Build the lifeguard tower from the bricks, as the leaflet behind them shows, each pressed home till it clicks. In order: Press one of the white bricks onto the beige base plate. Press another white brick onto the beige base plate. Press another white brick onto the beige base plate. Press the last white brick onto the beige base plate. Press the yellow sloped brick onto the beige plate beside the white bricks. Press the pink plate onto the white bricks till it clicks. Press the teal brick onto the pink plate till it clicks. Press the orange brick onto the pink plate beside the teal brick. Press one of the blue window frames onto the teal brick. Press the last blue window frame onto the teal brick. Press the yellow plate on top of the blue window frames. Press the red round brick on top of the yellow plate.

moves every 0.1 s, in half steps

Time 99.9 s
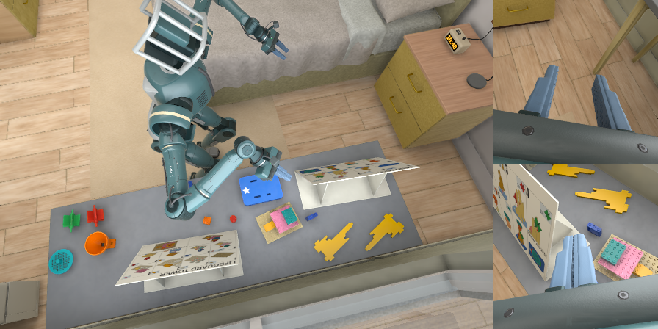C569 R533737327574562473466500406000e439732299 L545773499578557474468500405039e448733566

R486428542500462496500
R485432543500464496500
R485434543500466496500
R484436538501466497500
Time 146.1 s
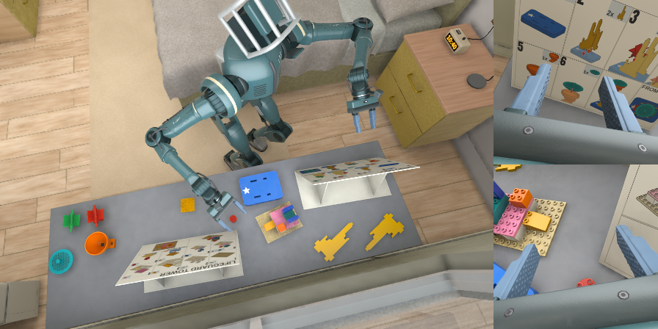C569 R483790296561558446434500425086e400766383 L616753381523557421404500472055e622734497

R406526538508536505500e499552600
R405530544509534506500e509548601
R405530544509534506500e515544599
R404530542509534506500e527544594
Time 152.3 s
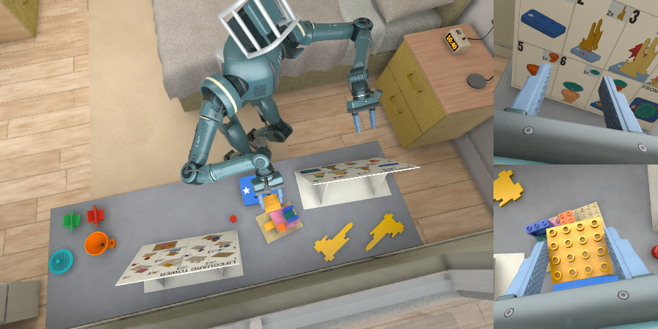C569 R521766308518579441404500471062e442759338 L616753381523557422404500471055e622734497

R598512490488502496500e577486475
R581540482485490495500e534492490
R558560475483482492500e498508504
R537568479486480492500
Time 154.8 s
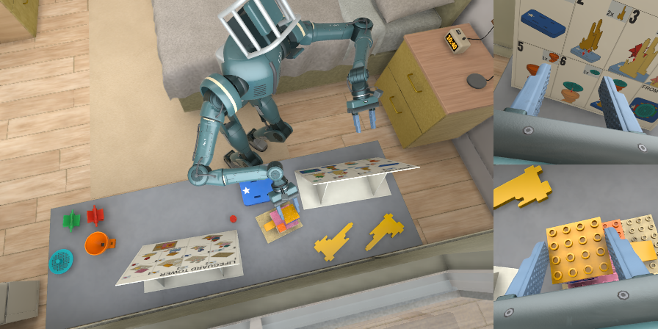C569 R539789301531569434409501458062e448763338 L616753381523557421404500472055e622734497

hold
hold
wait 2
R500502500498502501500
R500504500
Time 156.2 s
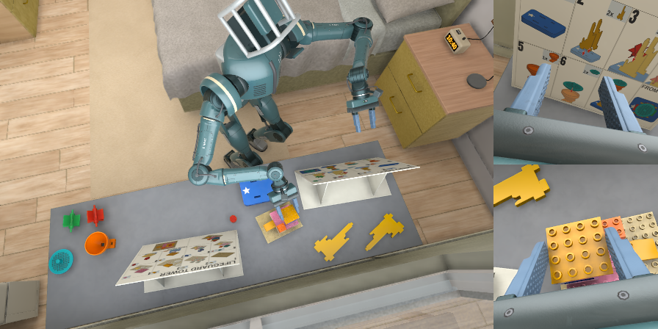C569 R539792301530568433409500459063e448764339 L616753381523557421404500472055e622734497

hold
hold
R494540502510500508500
R494542502
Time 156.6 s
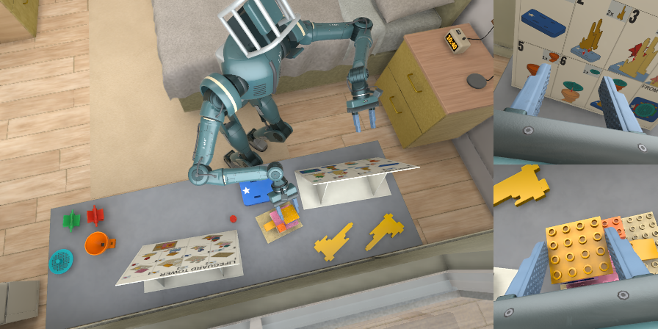C569 R539792301530568433409500459063e448764339 L616753382523557421404500472055e622734497

R494544502
R494548502510502508500
hold
hold
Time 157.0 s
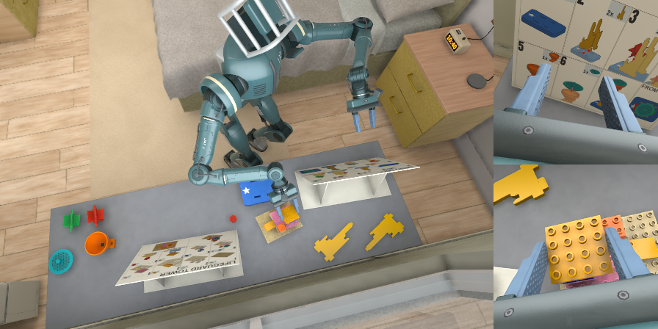C569 R539792301530569434409500459063e448764339 L616752382523557421404500472055e622734497

hold
R495530503506500506510
R497516502502500503508
R502492496499500498500
R503478501498500497500
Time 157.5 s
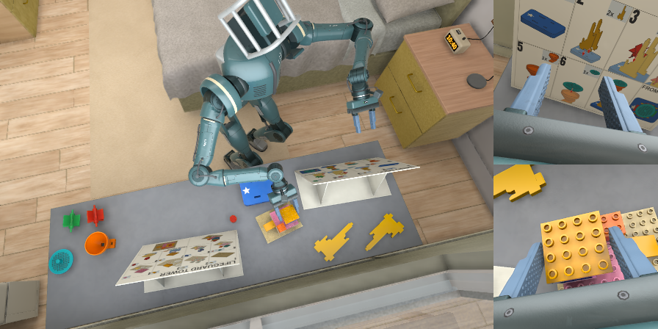C569 R538795301529569434409499459071e448765339 L616753381523557422404500472055e622734497

hold
R502498499
hold
R500500500
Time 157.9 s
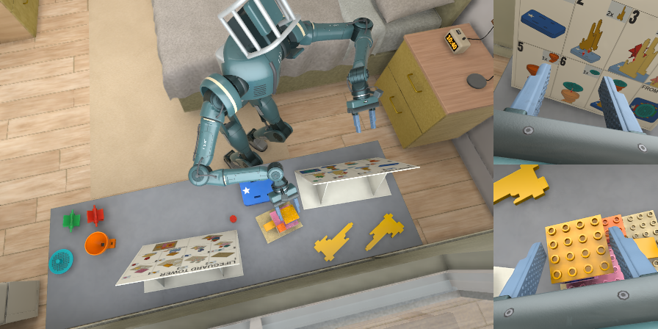C569 R539792301530569434409500459071e448764339 L616753381523557421404500472055e622734497

hold
hold
hold
R500502500
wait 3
R500490500
R500478500
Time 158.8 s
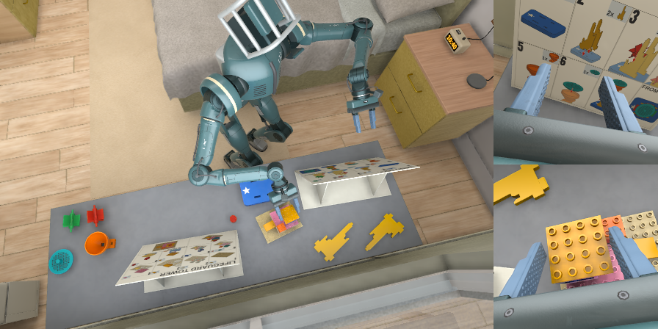C569 R539792301530569434409500459071e448764339 L616753381523557421404500472055e622734497

R496464493500496500500
R493458488500494500500
R494472490
R498490497500498500500
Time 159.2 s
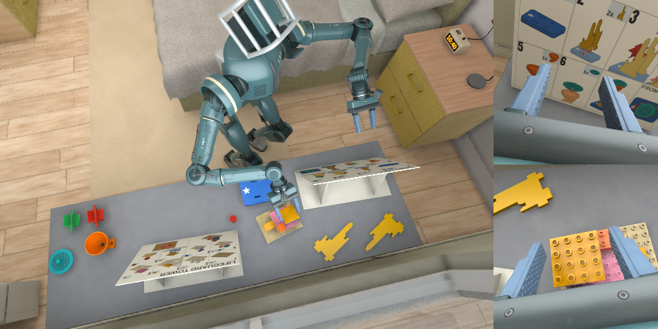C569 R538785300532569435410500456071e447761338 L616753381523557421404500472055e622734497

hold
hold
R485488476501488502483
R469474451504476502500
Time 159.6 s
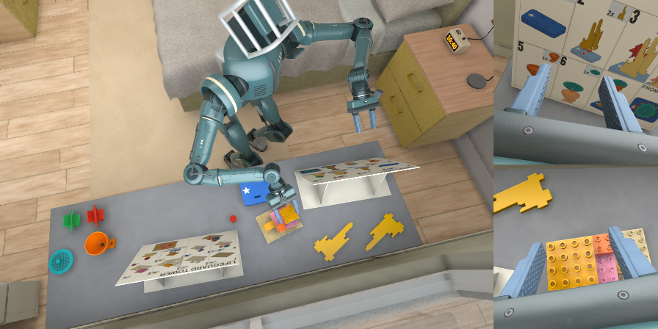C569 R536783296535569437413499451065e445759338 L617753381523557421404500472055e622734497

R459468443504470502500
R458472449503468501500
R458482460503468501500
R457490473501468502500
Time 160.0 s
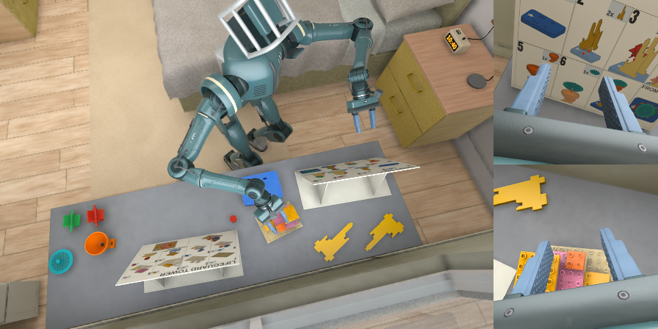C569 R527778287548571449427500431054e432749340 L616753381523557421404500472055e622734497

R455496486500468500500
R456500497499470498500
R459506502499472498500
R462510507500472500500
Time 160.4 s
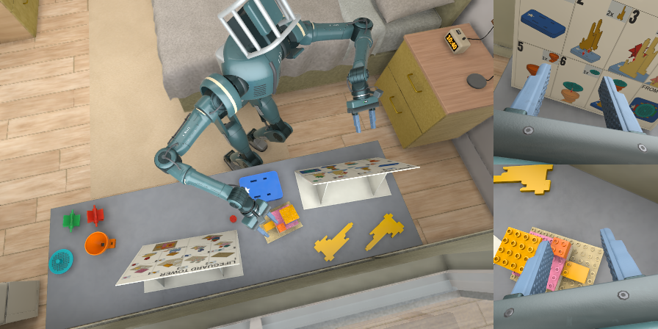C569 R518778286559570460444500417054e421740345 L616753381523557421404500472055e622734497

R464514511500474500500
R468516513500476500500
R471520518500478500500
R472524523500478500500
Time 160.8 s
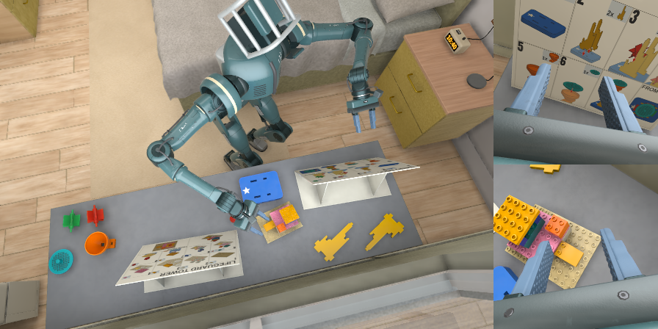C569 R511781289565570471460500409054e416733348 L616753381523557421404500472055e622734497

R466524529499482498500
R460520535500484496500
R454514539500488496500
R447510540500494496500
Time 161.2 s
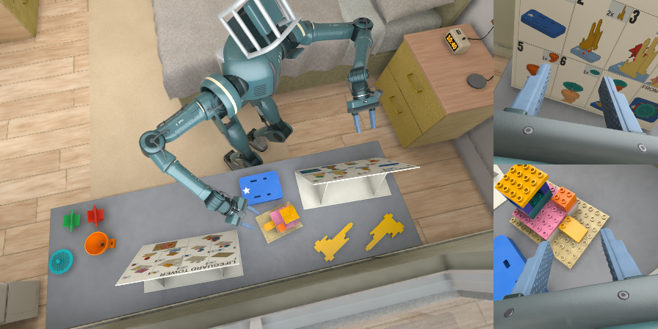C569 R501785297569568477469500405054e411724354 L616753381523557421404500472055e622734497

R442504544498498494500e466462547
R440502543498498494500e464478551
R443508536498496494500
R449514528498492494500
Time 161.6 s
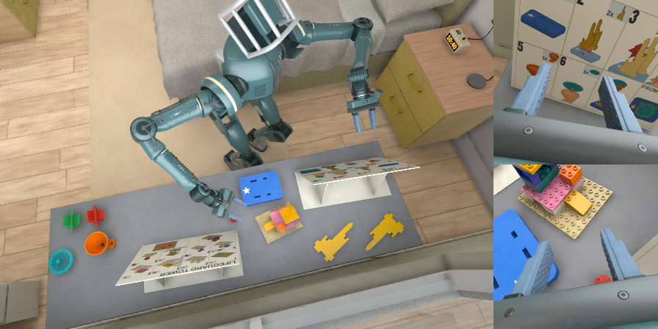C569 R489787305573565478471500404054e403718365 L616753381523557421404500472055e622734497

R456522516498488494500
R463530505498484494500
R470540493498478494500
R476544484498474494500
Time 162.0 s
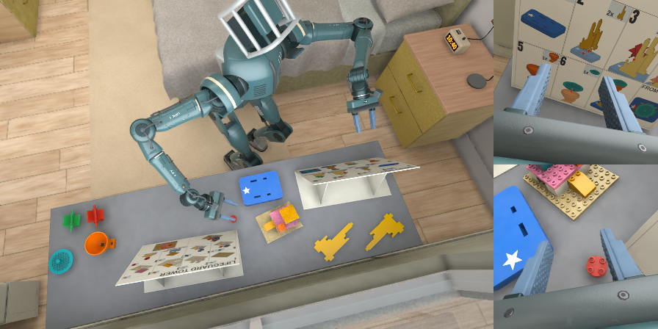C569 R481794305579561487484500401054e400724367 L616753381523557421404500472055e622734497

R479542482498476494500
R482538483500480496500
R487528487500484496500
R492520491499490498500
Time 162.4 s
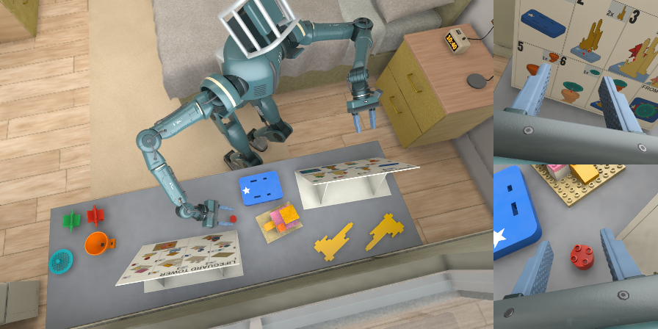C569 R478801302582557498498500400054e404730361 L616753381523557421404500472055e622734497

R497510495500494500500
R499502498500498500500
hold
hold
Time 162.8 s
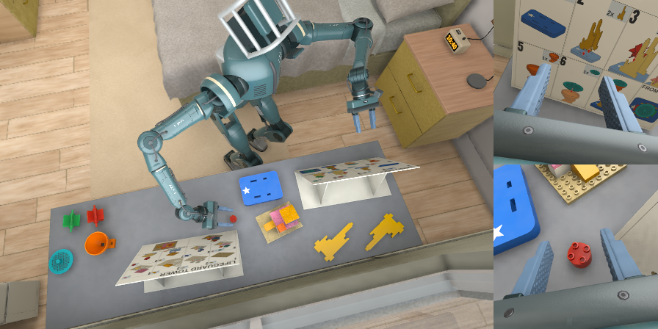C569 R477802301582557499499500400054e405731359 L616753381523557421404500472055e622734497

R507514503
R514528503
R514538503
R508538502501502502500
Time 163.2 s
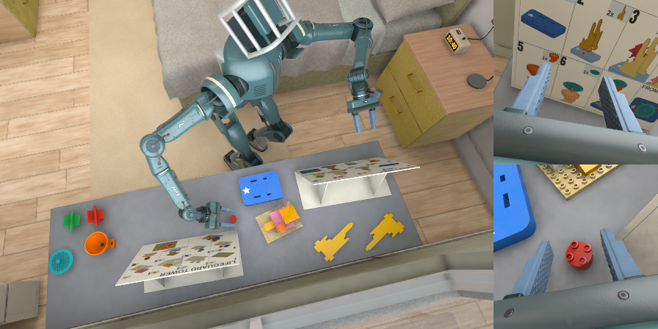C569 R480808302582557499499500400054e407732357 L616753381523557421404500472055e622734497

R503532501
R500524500
R500512500
R500504500
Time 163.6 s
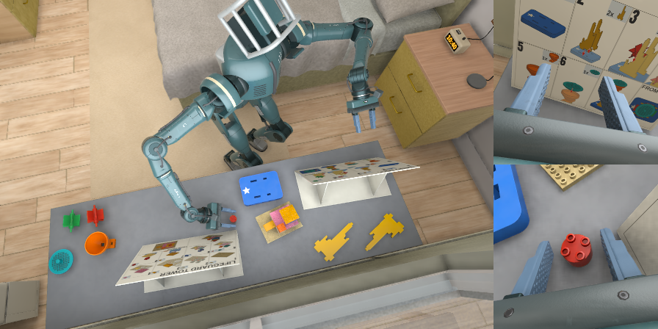C569 R480812302582558499498500400054e409733355 L616753381523557421404500472055e622734497

hold
hold
R500500500500500500464
hold
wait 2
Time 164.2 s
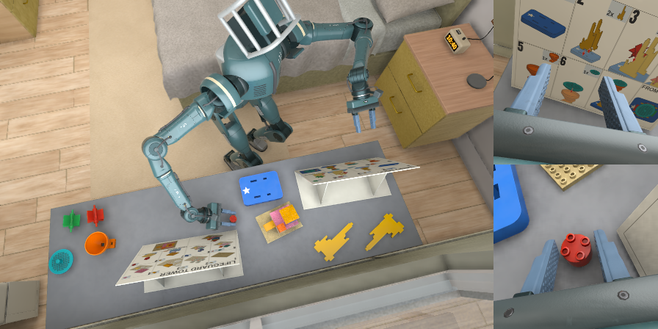C569 R480812302582558499498500400036e409733355 L616753381523557421404500472055e622734497

hold
hold
hold
hold
R500490500
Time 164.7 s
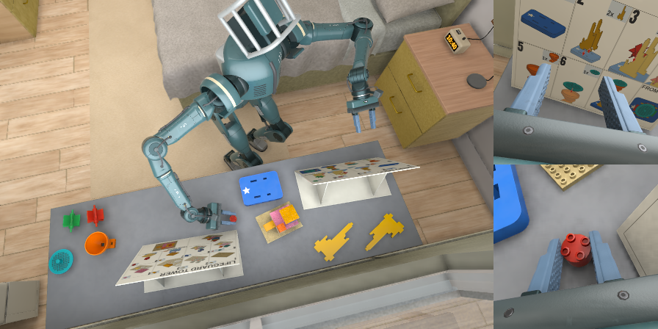C569 R480812302582558499498500400030e409733355 L616753381523557421404500472055e622734497

R500478500
R503464501500502500500
R504452500500506500500
R511444498500514500500
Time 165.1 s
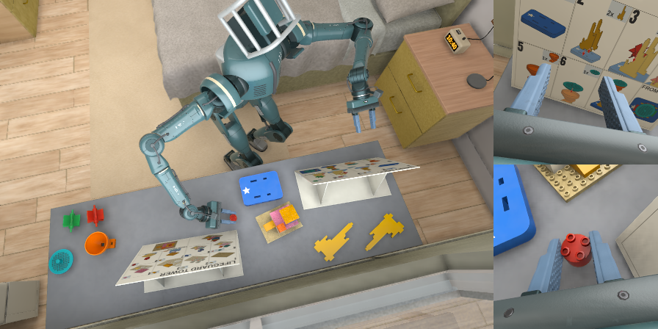C569 R480805302581558497496500400030e406731358 L616753381523557421404500472055e622734497

R515440498500522500500
R518436495500526500500
R521432496500526500500e482474531
R522430498501522502500e487474525
